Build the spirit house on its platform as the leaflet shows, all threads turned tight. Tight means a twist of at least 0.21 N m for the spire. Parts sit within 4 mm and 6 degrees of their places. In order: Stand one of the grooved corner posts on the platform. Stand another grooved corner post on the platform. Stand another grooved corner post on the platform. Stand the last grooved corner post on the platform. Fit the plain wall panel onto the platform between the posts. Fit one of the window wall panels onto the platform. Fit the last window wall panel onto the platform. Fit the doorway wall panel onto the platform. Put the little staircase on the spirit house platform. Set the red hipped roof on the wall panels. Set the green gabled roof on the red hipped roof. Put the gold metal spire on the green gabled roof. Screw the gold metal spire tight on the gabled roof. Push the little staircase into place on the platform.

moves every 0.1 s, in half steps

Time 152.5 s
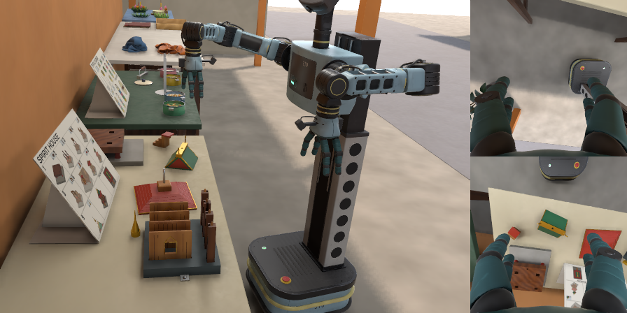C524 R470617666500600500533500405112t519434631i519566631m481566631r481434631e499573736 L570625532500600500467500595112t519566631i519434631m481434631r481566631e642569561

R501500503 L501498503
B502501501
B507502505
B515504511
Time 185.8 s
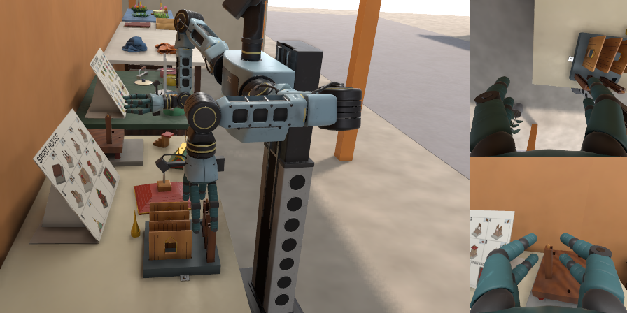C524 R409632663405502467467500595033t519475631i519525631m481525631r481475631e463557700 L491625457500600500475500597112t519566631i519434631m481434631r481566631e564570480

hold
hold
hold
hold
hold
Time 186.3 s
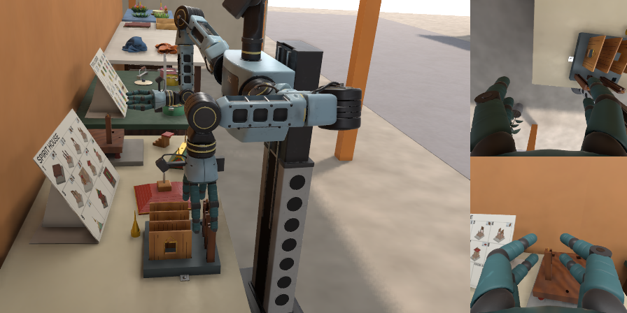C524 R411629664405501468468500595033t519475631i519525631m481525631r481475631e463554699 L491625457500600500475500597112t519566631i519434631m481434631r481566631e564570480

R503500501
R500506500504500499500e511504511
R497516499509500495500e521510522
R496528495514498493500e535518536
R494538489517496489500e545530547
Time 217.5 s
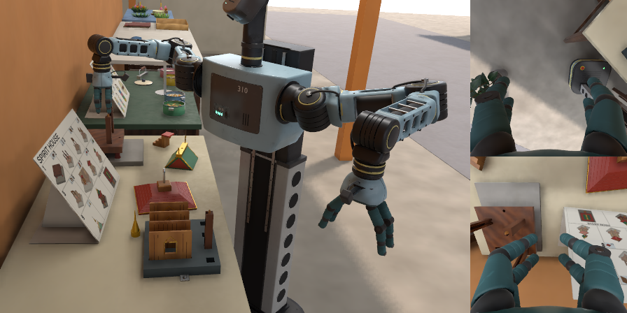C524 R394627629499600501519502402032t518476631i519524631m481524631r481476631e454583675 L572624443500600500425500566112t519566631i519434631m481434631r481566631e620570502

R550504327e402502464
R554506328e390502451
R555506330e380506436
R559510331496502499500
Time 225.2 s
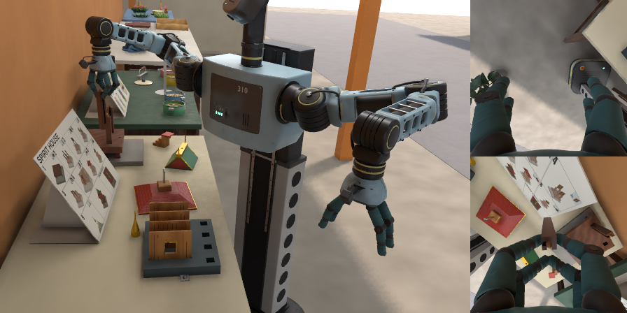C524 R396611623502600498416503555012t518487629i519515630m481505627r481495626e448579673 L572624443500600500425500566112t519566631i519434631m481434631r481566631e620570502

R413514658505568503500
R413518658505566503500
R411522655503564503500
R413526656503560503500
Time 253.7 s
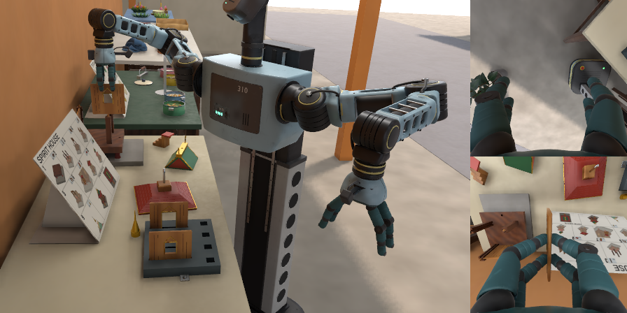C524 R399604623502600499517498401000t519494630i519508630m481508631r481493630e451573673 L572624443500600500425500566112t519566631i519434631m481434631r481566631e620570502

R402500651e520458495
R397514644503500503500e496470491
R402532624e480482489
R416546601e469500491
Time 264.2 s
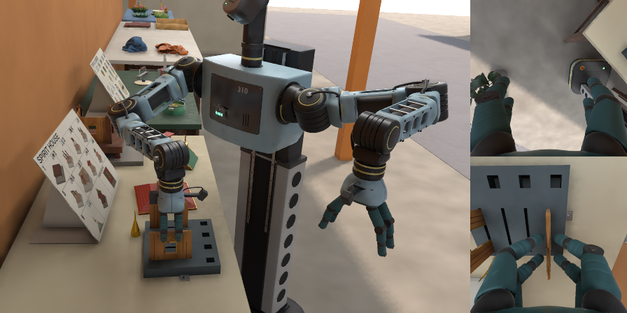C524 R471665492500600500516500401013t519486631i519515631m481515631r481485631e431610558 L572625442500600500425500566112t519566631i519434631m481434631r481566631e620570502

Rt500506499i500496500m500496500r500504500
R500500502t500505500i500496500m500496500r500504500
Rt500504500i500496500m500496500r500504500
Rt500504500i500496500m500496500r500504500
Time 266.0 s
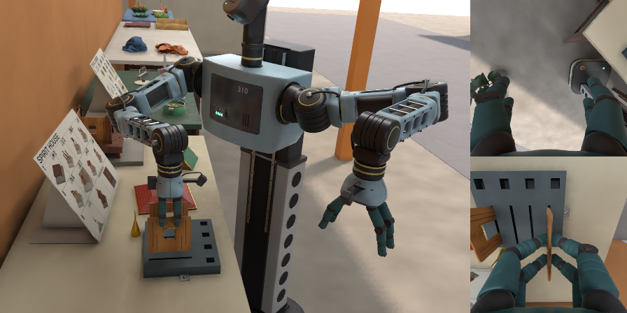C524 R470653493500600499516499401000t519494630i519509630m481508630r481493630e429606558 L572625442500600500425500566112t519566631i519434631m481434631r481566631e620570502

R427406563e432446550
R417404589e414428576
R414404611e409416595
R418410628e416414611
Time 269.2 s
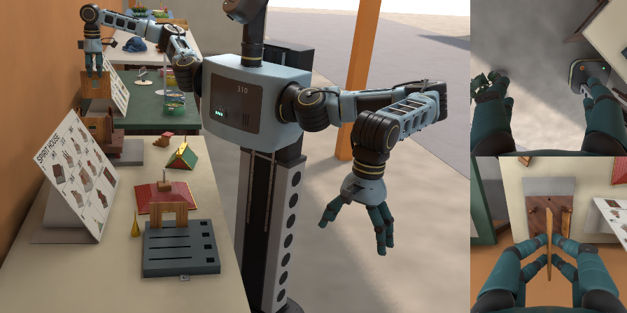C524 R375608674501600498517498402000t519494630i519509630m481508630r481493630e448571671 L572624443500600500425500566112t519566631i519434631m481434631r481566631e620570502

R464546572
R479538542
R491524520
hold
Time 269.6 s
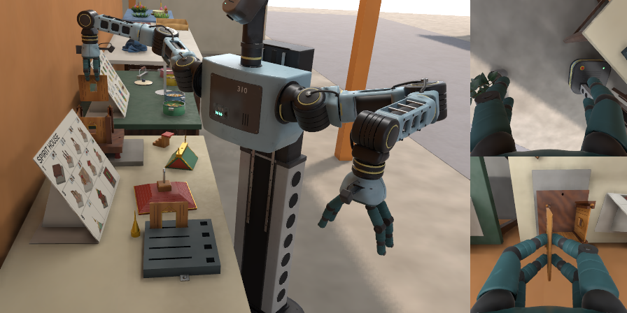C524 R370614683500600499517499401000t519494630i519509630m481508630r481493630e444573670 L572624443500600500425500566112t519566631i519434631m481434631r481566631e620570502

hold
hold
hold
R500510498500496500500
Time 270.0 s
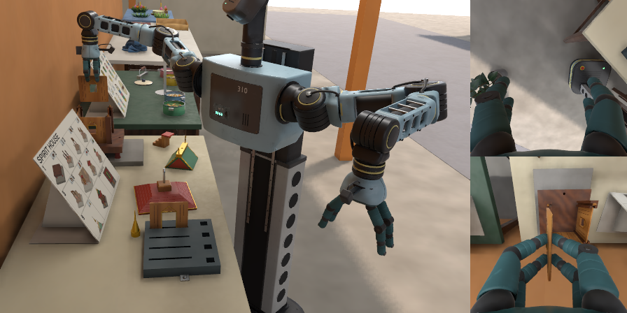C524 R370615683500600500517500401000t519494630i519509630m481508630r481493630e444573670 L572624443500600500425500566112t519566631i519434631m481434631r481566631e620570502

R501520496500494500500
R501526494500494500500
R501522496
R502518499
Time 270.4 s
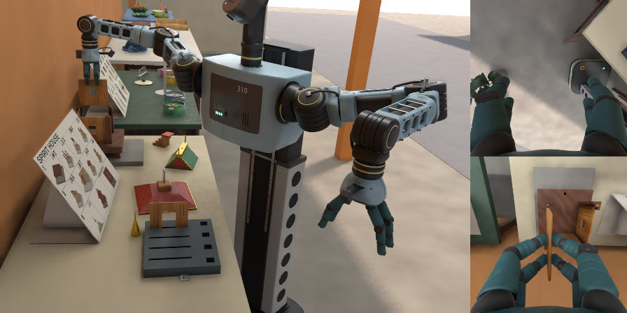C524 R370618683500600500520500402000t519494630i519509630m481508630r481493630e444574670 L572624443500600500425500566112t519566631i519434631m481434631r481566631e620570502

R502514500
R502512500
R500512500
R500512500498500500500
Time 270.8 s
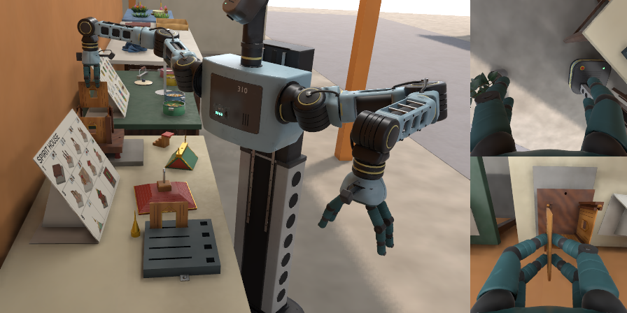C524 R370621683500600500520500402000t519494630i519509630m481508630r481493630e445574671 L572624443500600500425500566112t519566631i519434631m481434631r481566631e620570502

R500512502
R501508502496500499500
R501506502
hold
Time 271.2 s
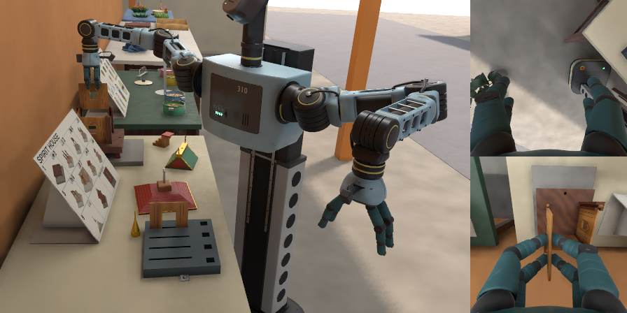C524 R370622683500600498520498402000t519494630i519509630m481508630r481493630e444575671 L572624443500600500425500566112t519566631i519434631m481434631r481566631e620570502

hold
hold
R501512502498500500500
R501526504496500499500
R501546504
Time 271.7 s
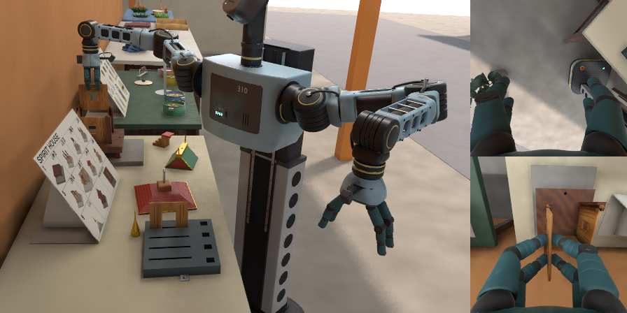C524 R370624683501600497520497402000t519494630i519509630m481508630r481493630e444576671 L572624443500600500425500566112t519566631i519434631m481434631r481566631e620570502

R500558502
R500566502
R502570500
R502572500
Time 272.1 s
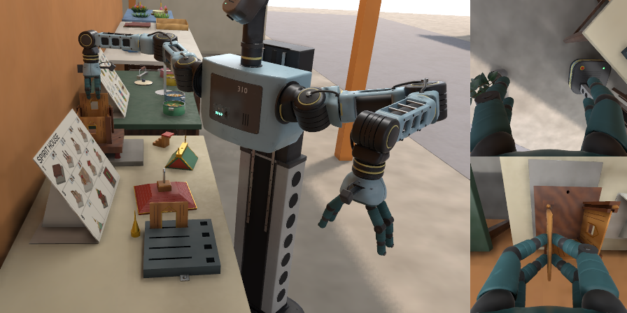C524 R369634684501600496520496402000t519494630i519509630m481508630r481493630e444578671 L572624443500600500425500566112t519566631i519434631m481434631r481566631e620570502

R502570500
R500562500
R500552500
R500536498
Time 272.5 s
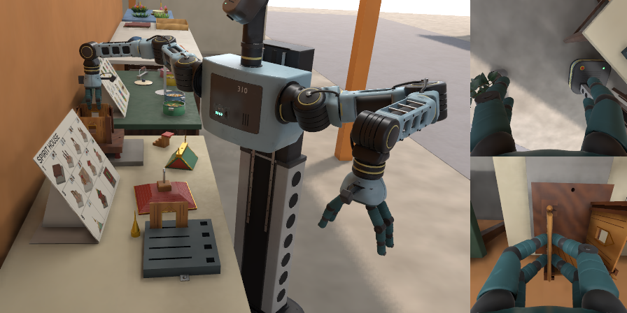C524 R369644684501600496520496402000t519494630i519509630m481508630r481493630e443581671 L572624443500600500425500566112t519566631i519434631m481434631r481566631e620570502

R502524499t500522487i500465474m500465475r500532478
Rt500508496i500486493m500487493r500512494
Rt500499500i500501500m500501500r500499500
Rt500497500i500503500m500503500r500497500
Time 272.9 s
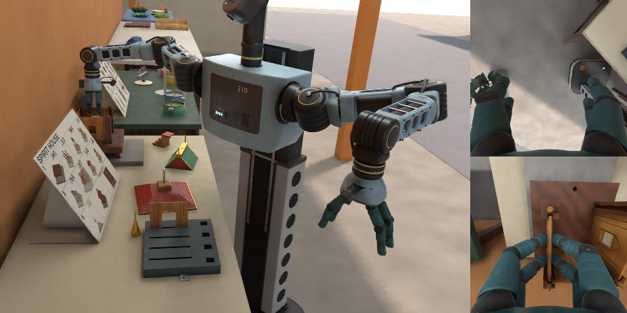C524 R370647684501600496520496402001t519493630i519510631m481510631r481492630e443582671 L572624443500600500425500566112t519566631i519434631m481434631r481566631e620570502

Rt500495500i500505500m500505500r500495500
Rt500490500i500508500m500508500r500491500
Rr500491501
Rt500494501i500504500m500504500r500494501
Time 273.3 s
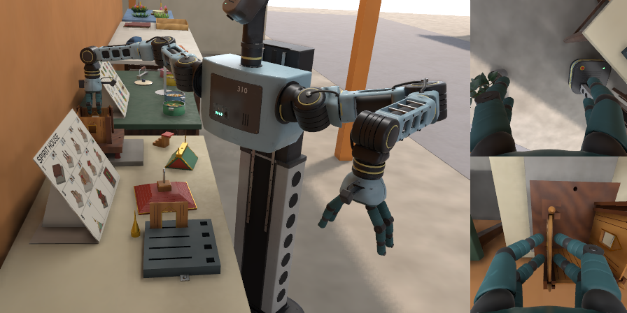C524 R370648684501600496520496402017t519484630i519517631m481516631r481485630e443582671 L572624443500600500425500566112t519566631i519434631m481434631r481566631e620570502

R500496500i500501500
R500480500
R500462500
R502442500
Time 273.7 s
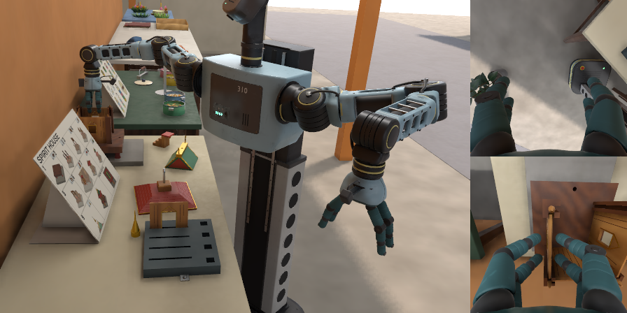C524 R369645684501600496520496402020t519482631i519518631m481518631r481482631e443581671 L572624443500600500425500566112t519566631i519434631m481434631r481566631e620570502

R503432497
R513434487
R528442470502500500500
R547450441504500501500
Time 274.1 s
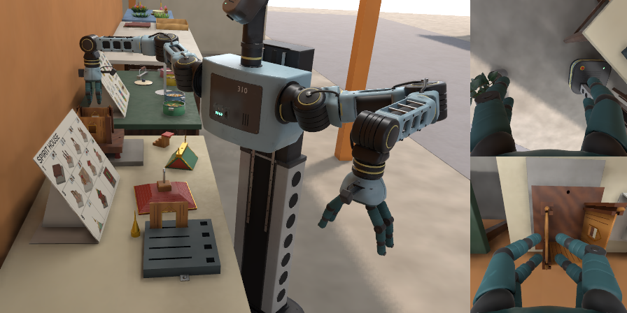C524 R371635682501600497520497402020t519482631i519518631m481518631r481482631e446578672 L572624443500600500425500566112t519566631i519434631m481434631r481566631e620570502

R560456412504500501500
R572460382504500501500
R575466360504502501500
R574472345
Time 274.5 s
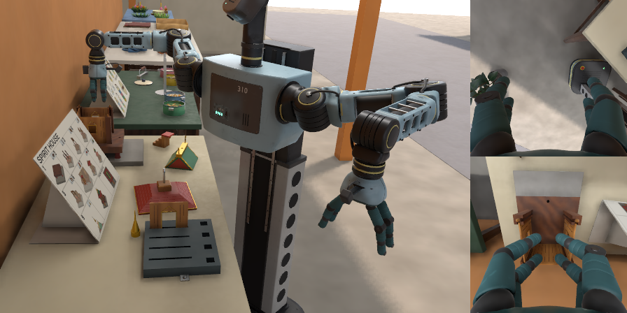C524 R381629666499600500520500402020t519482631i519518631m481518631r481482631e457574675 L572624443500600500425500566112t519566631i519434631m481434631r481566631e620570502

R570478338
R565484333
R563490332
R561494332
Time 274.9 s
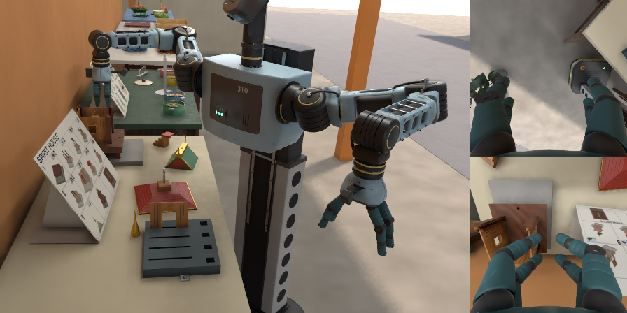C524 R391626640499600501519502402020t519482631i519518631m481518631r481482631e460572675 L572624443500600500425500566112t519566631i519434631m481434631r481566631e620570502

R561496332497502497500
R559500331e424510482
R559502331
R559506331
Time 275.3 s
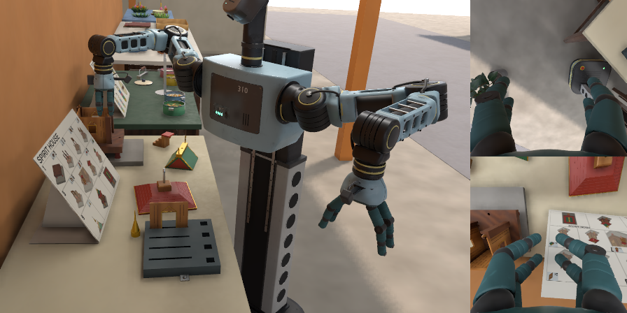C524 R400625614499600501518501402020t519482631i519518631m481518631r481482631e449572672 L572624443500600500425500566112t519566631i519434631m481434631r481566631e620570502

R561508332
R563512332498502500500
R567514335
R570518336
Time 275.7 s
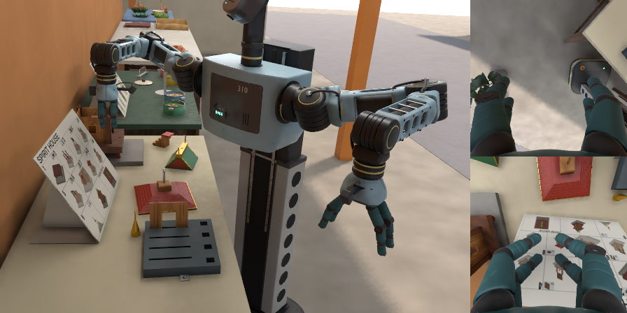C524 R410627588499600502518502402020t519482631i519518631m481518631r481482631e428578661 L572624443500600500425500566112t519566631i519434631m481434631r481566631e620570502

R576522337496502499500
R582526341
R589528345e416590313
R595532352496502499500e444574314
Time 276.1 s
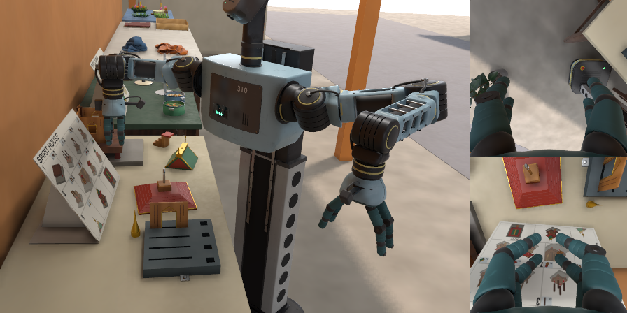C524 R422631562500600501517501401020t519482631i519518631m481518631r481482631e408594635 L572625442500600500425500566112t519566631i519434631m481434631r481566631e620570502

R604538358e466548317
R615546371e484526327
R625552384e501518336
R633562402e516522349
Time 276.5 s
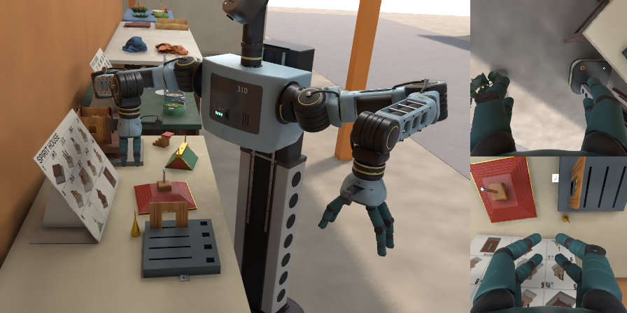C524 R438637541500600501516501401020t519482631i519518631m481518631r481482631e404600606 L572625442500600500425500566112t519566631i519434631m481434631r481566631e620570502

R636568422
R628574447
R613576468
R581570487
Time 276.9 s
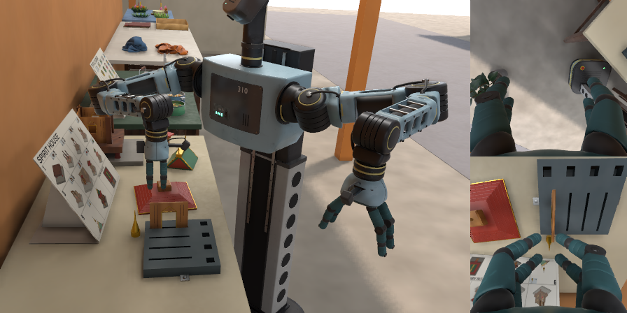C524 R459649530500600501516501401020t519482631i519518631m481518631r481482631e409606587 L572625442500600500425500566112t519566631i519434631m481434631r481566631e620570502

R554558497
R528538503
hold
R503508503498502500500
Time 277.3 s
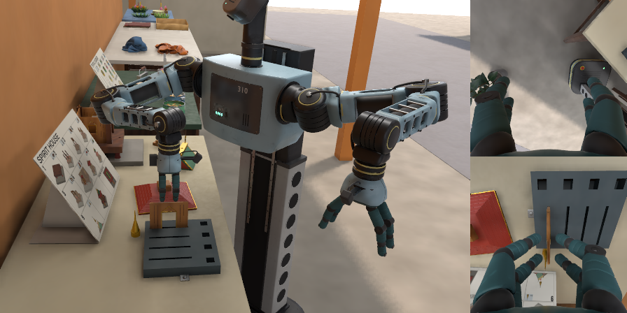C524 R465656529500600500516500401020t519482631i519518631m481518631r481482631e412610583 L572625442500600500425500566112t519566631i519434631m481434631r481566631e620570502

hold
R500500502
hold
R500508502
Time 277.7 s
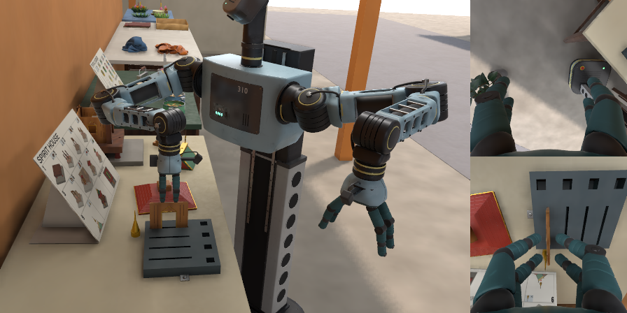C524 R465656529500600500515500401020t519482631i519518631m481518631r481482631e412610583 L572625442500600500425500566112t519566631i519434631m481434631r481566631e620570502

R500524502
R501540504
R501548504
R499542504t500505500i500496500m500496500r500505500
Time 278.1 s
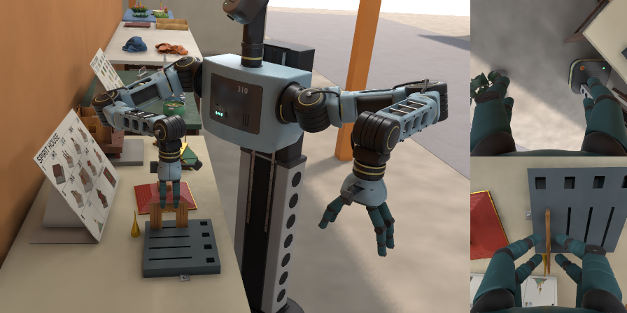C524 R466662529500600500515500401020t519482631i519518631m481518631r481482631e412612584 L572625442500600500425500566112t519566631i519434631m481434631r481566631e620570502

R499526504
Rt500505500i500495500m500496500r500505500
Rt500505500i500495500m500496500r500505500
Rt500505500i500496500m500496500r500505500
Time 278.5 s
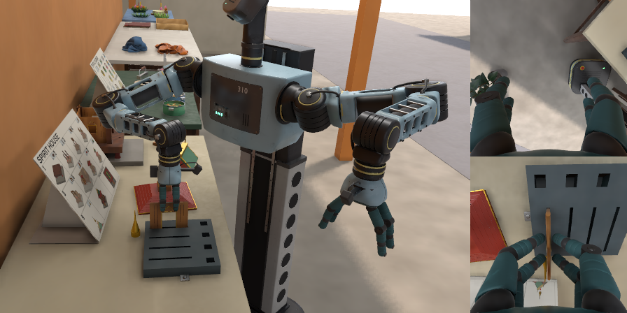C524 R465665529500600500515500401008t519488631i519513631m481513631r481488631e413613585 L572625442500600500425500566112t519566631i519434631m481434631r481566631e620570502

Rt500505500i500495500m500496500r500505500
R500500502t500505500i500495500m500496500r500505500
Rt500501500i500498500m500496500r500505500
Rt500507497i500491496m500491496r500510496
Rt500519489i500473483m500473484r500527483
Rt500529480i500460468m500460468r500539467
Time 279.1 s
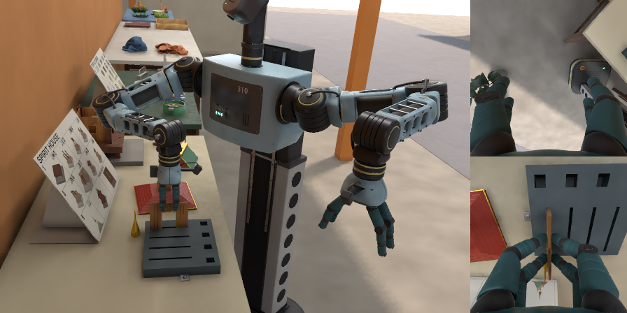C524 R465665529500600500515500401001t519493631i519509631m481510631r481493631e413613585 L572625442500600500425500566112t519566631i519434631m481434631r481566631e620570502

Rt500530478i500458463m500458463r500541462
R501488502m500459464
R501470502t500528480r500540464
R500448502
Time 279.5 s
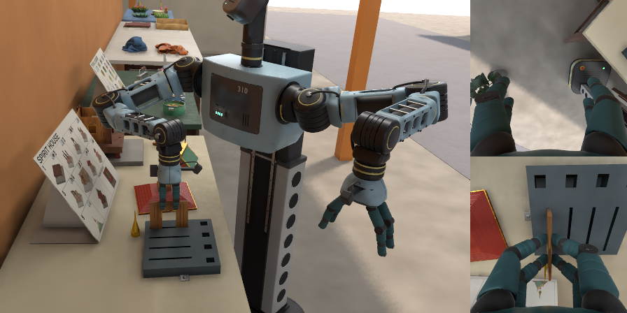C524 R465663529500600500515500401000t519494630i519509630m481509630r481494630e413613585 L572625442500600500425500566112t519566631i519434631m481434631r481566631e620570502

R498428500
R489412487500504500500
R475396469500510500500e492438471
R452388460500516500500e484412480
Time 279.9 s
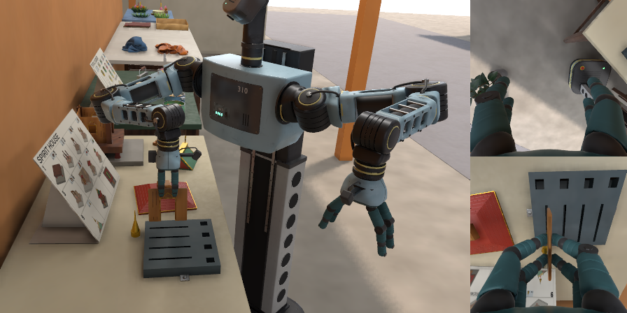C524 R464651528500600500514500401000t519494630i519509630m481509630r481494630e412608582 L572625442500600500425500566112t519566631i519434631m481434631r481566631e620570502

R426382466500522500500e474396504
R406388496500528500500e468406540
R389396535500534500500e462418581
R385410575500538500500e462432614
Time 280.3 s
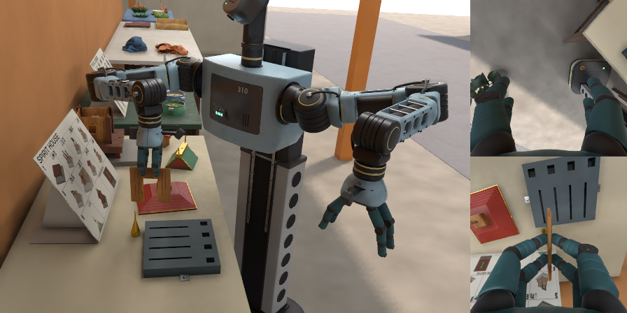C524 R451633525500600500500500400000t519494630i519509630m481509630r481494630e407593586 L572625442500600500425500566112t519566631i519434631m481434631r481566631e620570502

R386424606500540500500e469450645
R393440628502544500500e482464660
R400452642502546500500
R408460653502548500500
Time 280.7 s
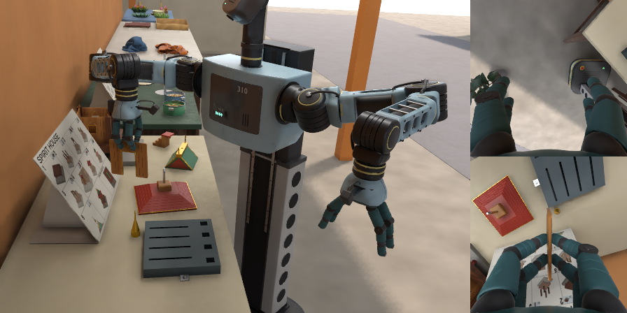C524 R433622542500600499477499403000t519494630i519509630m481509630r481494630e403586611 L572625442500600500425500566112t519566631i519434631m481434631r481566631e620570502

R414466658502548500500
R419470664504550501500
R423474665504550501500
R427478667504552501500
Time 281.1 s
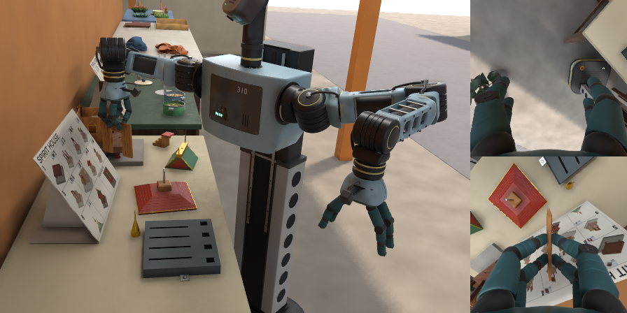C524 R420617567500600498452499412000t519494630i519509630m481509630r481494630e410585640 L572624442500600500425500566112t519566631i519434631m481434631r481566631e620570502

R431480668504552501500
R434482671504552499500
R438482672502552499500e633484614
R442484673502550499500e641468598
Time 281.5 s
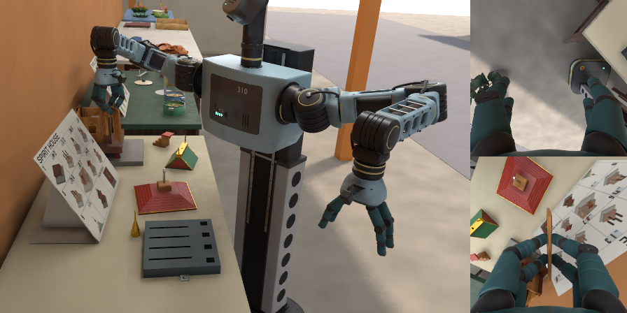C524 R409614593501600498430499429000t519494630i519509630m481509630r481494630e429585662 L572624443500600500425500566112t519566631i519434631m481434631r481566631e620570502

R444486674504550501500e646442578
R445486676506548501500e641422555
R447484677505546503500
R449484677503544503500
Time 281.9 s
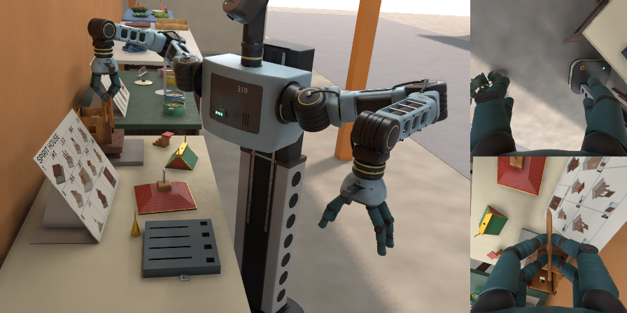C524 R400612620501600499414500450000t519494630i519509630m481509630r481494630e451576673 L572624443500600500425500566112t519566631i519434631m481434631r481566631e620570502

R451486677503542503500
R455490678504540501500
R457494679504538499500
R463500670504532499500
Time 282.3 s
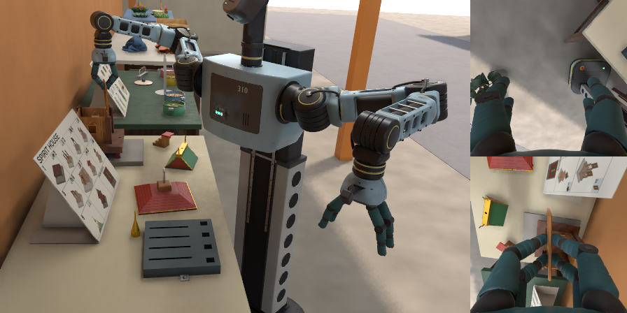C524 R392610647500600498405500470000t519494630i519509630m481509630r481494630e461573675 L572624443500600500425500566112t519566631i519434631m481434631r481566631e620570502

R469508655504526501500t500527481i500458463m500459463r500540463
R479518622504518501500
R488528585
R494530550
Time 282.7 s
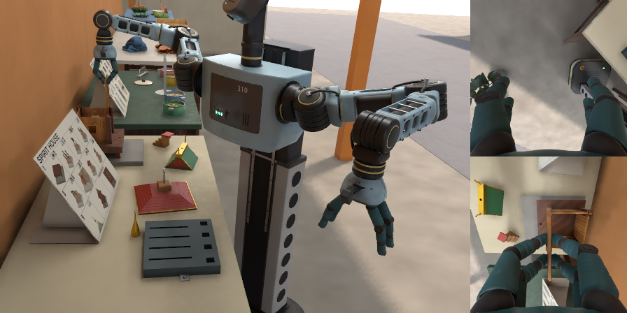C524 R388612668500600498402500482000t519494630i519509630m481509630r481494630e462573675 L572624443500600500425500566112t519566631i519434631m481434631r481566631e620570502

R498522526
hold
hold
hold
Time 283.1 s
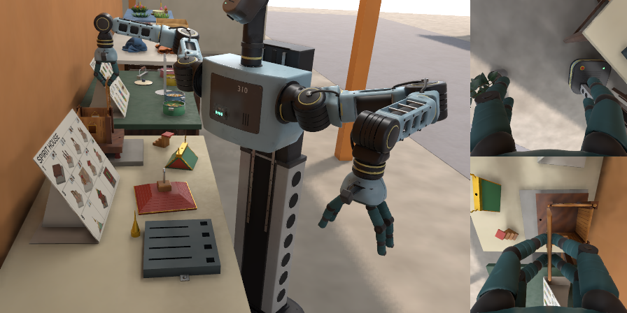C524 R387614671500600499402500482000t519494630i519509630m481509630r481494630e462573675 L572624443500600500425500566112t519566631i519434631m481434631r481566631e620570502

R500500500502500500500
R500502500
R498512500
R498522500
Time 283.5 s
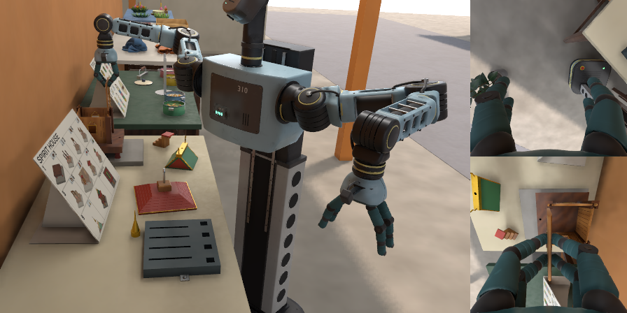C524 R387615671500600500402500482000t519494630i519509630m481509630r481494630e462573675 L572624443500600500425500566112t519566631i519434631m481434631r481566631e620570502

R498526500
R500524500
R500518500
R500514500
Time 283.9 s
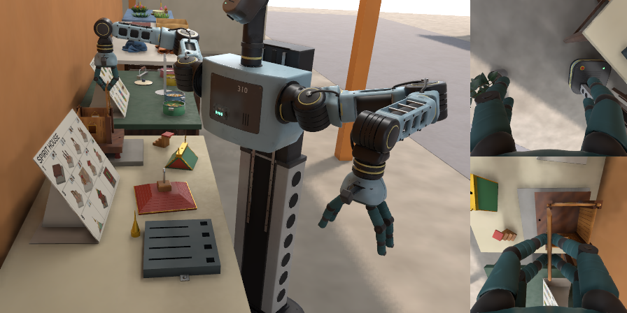C524 R387619671500600500402500482000t519494630i519509630m481509630r481494630e462574676 L572624443500600500425500566112t519566631i519434631m481434631r481566631e620570502

R500512500
R500512500
R502512500
R502512499500500502500
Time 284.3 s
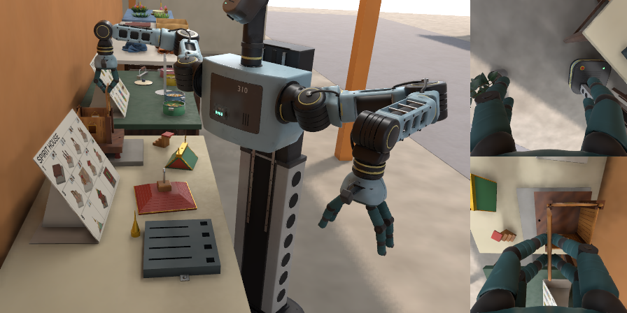C524 R387621671500600500402500482000t519494630i519509630m481509630r481494630e463575676 L572624443500600500425500566112t519566631i519434631m481434631r481566631e620570502

R502510499
hold
R502504500
hold
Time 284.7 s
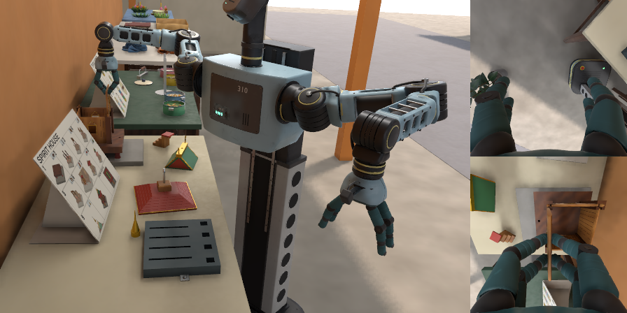C524 R387622671499600500402499482000t519494630i519509630m481509630r481494630e463575676 L572624443500600500425500566112t519566631i519434631m481434631r481566631e620570502

Rt500527482
hold
hold
R502512500500500502500
R502526500
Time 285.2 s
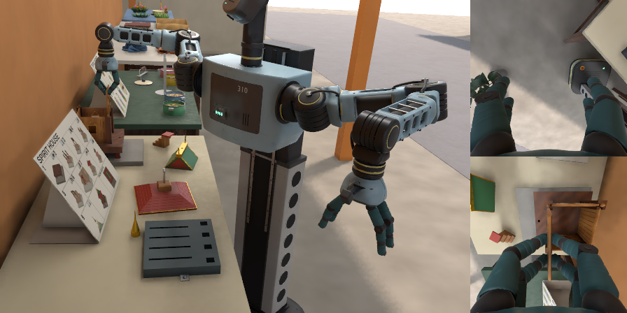C524 R387623671499600500402499482000t519494630i519509630m481509630r481494630e464575676 L572624443500600500425500566112t519566631i519434631m481434631r481566631e620570502

R502546500
R502558500500500502500
R502568499
R502572499e505522503
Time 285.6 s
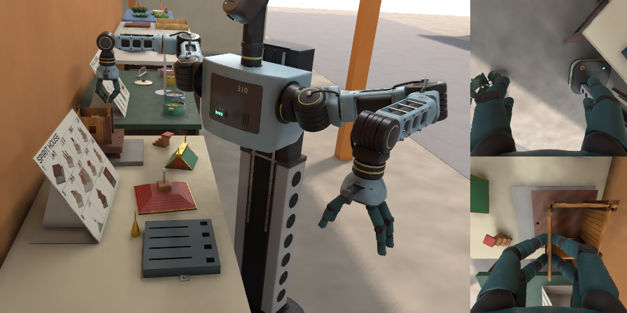C524 R388633671498600500402498482000t519494630i519509630m481509630r481494630e465577676 L572624443500600500425500566112t519566631i519434631m481434631r481566631e620570502

R500572498e503522503
R500570500e500522502
R500562500e498516501
R500552500e496514501
